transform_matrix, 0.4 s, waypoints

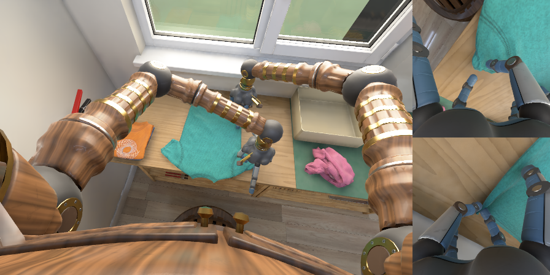R 748 -79 871, 0 0 -100, 1 100 0, 0, tips 0 -11 179, 116 0 177, 1 8 178, -116 0 177. L 446 -158 881, 0 0 -100, 1 100 0, 37, tips 0 28 179, 146 0 157, 0 -28 179, -146 0 157. Base. Camera 103 8 1710, 46 7 -88, 15 -99 0
right matrix: -1.000 0.007 -0.001 0.748 0.007 1.000 0.002 -0.079 0.001 0.002 -1.000 0.871; gripper: 0.000; thumb: 0.000 -0.011 0.179; index: 0.116 0.000 0.177; middle: 0.001 0.008 0.178; ring: -0.116 0.000 0.177
left matrix: -1.000 0.006 0.002 0.446 0.006 1.000 0.001 -0.158 -0.002 0.001 -1.000 0.881; gripper: 0.037; thumb: 0.000 0.028 0.179; index: 0.146 0.000 0.157; middle: 0.000 -0.028 0.179; ring: -0.146 0.000 0.157
base: 0.000 0.000 0.000

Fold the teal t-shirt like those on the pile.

right matrix: -1.000 0.008 -0.004 0.749 0.008 1.000 0.005 -0.078 0.004 0.005 -1.000 0.871; thumb: 0.000 0.017 0.160; index: 0.117 0.000 0.177; middle: 0.000 -0.028 0.150
left matrix: -1.000 0.006 0.000 0.446 0.006 1.000 -0.003 -0.158 0.000 -0.003 -1.000 0.859; middle: 0.000 -0.029 0.179
